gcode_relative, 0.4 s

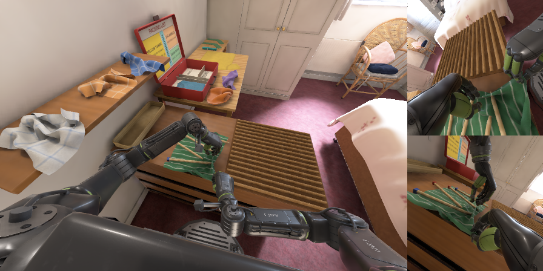R 335 18 710, 29 28 -91, 95 2 31, 0, tips 15 45 122, 21 56 125, 4 56 124, -13 53 122, -28 54 109. L 459 57 747, -4 12 -99, -34 93 13, 10, tips 15 -35 124, 21 -60 125, 4 -60 125, -12 -60 122, -28 -62 109. Base. Head 12 50. Camera 97 16 1315, 63 13 -77, 21 -98 0

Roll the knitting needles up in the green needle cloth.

T2 G91 G1 X-3.2 Y-13.3 Z-11.8 A1.6 B0.5 C-6.4 S5.5
T2 M100 (thumb) 0.3 -2.2 0.3
T2 M100 (index) 0.0 2.1 0.0
T2 M100 (middle) 0.0 2.6 0.0
T2 M100 (ring) 0.0 2.1 0.0
T2 M100 (little) -0.2 2.2 0.0
